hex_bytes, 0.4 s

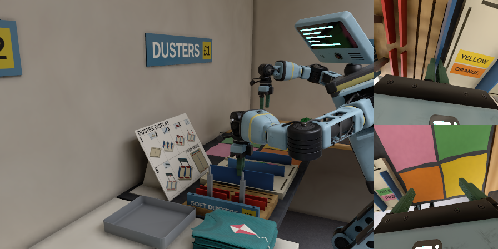R 440 299 1812, 0 100 -1, 47 1 88, 110. L 204 452 1187, 0 100 0, 47 0 88, 5. Base. Camera 551, 0 21 98, 100 1 0

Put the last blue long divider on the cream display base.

800800800800800800000817A35825800800800FFF800800800
